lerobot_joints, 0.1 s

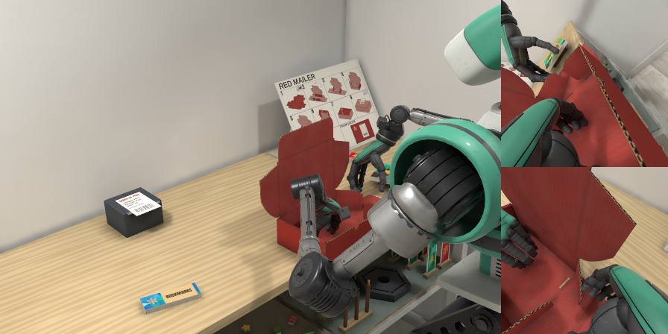R joints 41 47 -38 91 74 -74 13, 496 -200 894, -39 26 -88, 89 36 -29, 60, tips 15 10 125, 21 85 125, 4 84 125, -13 85 122, -28 87 110. L joints 35 24 -46 95 55 -64 -45, 476 3 838, 21 1 -98, -12 99 -2, 58, tips 14 -10 124, 20 -82 125, 4 -84 125, -12 -85 121, -27 -83 111. Torso joints 299. Base. Camera -409 977 1644, 70 -58 -42, -65 -76 -3
{"right_j1.pos": 41.4, "right_j2.pos": 46.8, "right_j3.pos": -38.2, "right_j4.pos": 90.7, "right_j5.pos": 73.8, "right_j6.pos": -74.2, "right_j7.pos": 13.3, "right_grip.pos": 63, "right_thumb_x.pos": 15.2, "right_thumb_y.pos": 9.5, "right_thumb_z.pos": 124.5, "right_index_x.pos": 21.1, "right_index_y.pos": 85.1, "right_index_z.pos": 125.3, "right_middle_x.pos": 3.9, "right_middle_y.pos": 84.0, "right_middle_z.pos": 125.1, "right_ring_x.pos": -12.8, "right_ring_y.pos": 84.7, "right_ring_z.pos": 121.5, "right_little_x.pos": -27.6, "right_little_y.pos": 86.6, "right_little_z.pos": 109.7, "left_j1.pos": 35.2, "left_j2.pos": 24.3, "left_j3.pos": -45.8, "left_j4.pos": 94.6, "left_j5.pos": 55.4, "left_j6.pos": -63.5, "left_j7.pos": -45.5, "left_grip.pos": 61, "left_thumb_x.pos": 13.5, "left_thumb_y.pos": -9.9, "left_thumb_z.pos": 124.1, "left_index_x.pos": 20.3, "left_index_y.pos": -82.3, "left_index_z.pos": 124.9, "left_middle_x.pos": 4.2, "left_middle_y.pos": -84.0, "left_middle_z.pos": 124.8, "left_ring_x.pos": -12.4, "left_ring_y.pos": -85.3, "left_ring_z.pos": 121.3, "left_little_x.pos": -26.6, "left_little_y.pos": -83.3, "left_little_z.pos": 110.7, "t1.pos": 298.8, "forward.pos": 0.0, "left.pos": 0.0, "turn_left.pos": 0.0}

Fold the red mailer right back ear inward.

{"right_j1.pos": 38.6, "right_j2.pos": 48.4, "right_j3.pos": -39.3, "right_j4.pos": 99.5, "right_j5.pos": 67.1, "right_j6.pos": -71.7, "right_j7.pos": 24.4, "right_grip.pos": 62, "right_thumb_x.pos": 15.1, "right_thumb_y.pos": 9.5, "right_thumb_z.pos": 124.5, "right_index_x.pos": 21.7, "right_index_y.pos": 83.9, "right_index_z.pos": 125.3, "right_middle_x.pos": 3.9, "right_middle_y.pos": 84.2, "right_middle_z.pos": 125.1, "right_ring_x.pos": -12.8, "right_ring_y.pos": 84.9, "right_ring_z.pos": 121.5, "right_little_x.pos": -27.6, "right_little_y.pos": 86.5, "right_little_z.pos": 109.7, "left_j1.pos": 34.6, "left_j2.pos": 24.2, "left_j3.pos": -45.7, "left_j4.pos": 93.2, "left_j5.pos": 56.3, "left_j6.pos": -62.4, "left_j7.pos": -47.0, "left_grip.pos": 60, "left_thumb_x.pos": 14.9, "left_thumb_y.pos": -10.8, "left_thumb_z.pos": 124.2, "left_index_x.pos": 20.6, "left_index_y.pos": -83.5, "left_index_z.pos": 125.0, "left_middle_x.pos": 4.2, "left_middle_y.pos": -84.2, "left_middle_z.pos": 124.9, "left_ring_x.pos": -12.4, "left_ring_y.pos": -85.4, "left_ring_z.pos": 121.3, "left_little_x.pos": -27.5, "left_little_y.pos": -86.5, "left_little_z.pos": 108.7, "t1.pos": 298.5, "forward.pos": 0.0, "left.pos": 0.0, "turn_left.pos": 0.0}
